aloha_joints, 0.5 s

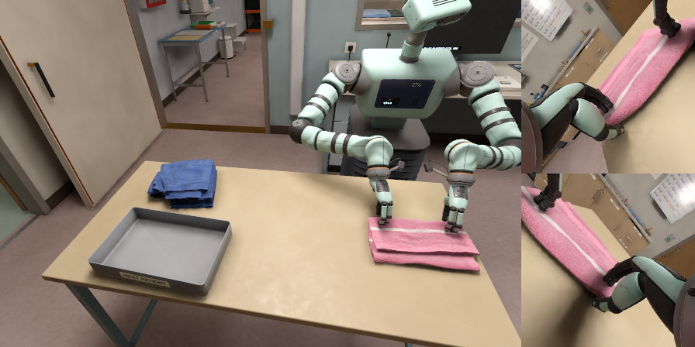R joints 67 44 -50 100 56 -88 85, 626 -112 27, 15 2 -99, 98 10 15, 33, tips 13 17 104, 18 63 105, 4 63 105. L joints 63 31 -41 97 51 -97 80, 625 68 28, 14 -1 -99, -98 11 -15, 34, tips 13 -16 104, 18 -63 105, 3 -63 105. Torso joints 158. Base. Camera 1269 -323 653, -78 -18 -60, -19 98 -5
[1.103, 0.539, -0.713, 1.691, 0.883, -1.687, 1.404, 0.43, 0.013, -0.016, 0.104, 0.018, -0.063, 0.105, 0.003, -0.063, 0.105, 1.168, 0.765, -0.867, 1.753, 0.972, -1.540, 1.477, 0.42, 0.013, 0.017, 0.104, 0.018, 0.063, 0.105, 0.004, 0.063, 0.105, 0.158, 0.000, 0.000, 0.000]

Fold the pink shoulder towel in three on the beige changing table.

[1.108, 0.542, -0.700, 1.698, 0.914, -1.710, 1.409, 0.40, 0.013, -0.016, 0.104, 0.018, -0.062, 0.105, 0.003, -0.061, 0.105, 1.178, 0.770, -0.860, 1.759, 1.012, -1.563, 1.478, 0.40, 0.013, 0.017, 0.104, 0.018, 0.062, 0.105, 0.004, 0.062, 0.105, 0.158, 0.000, 0.000, 0.000]
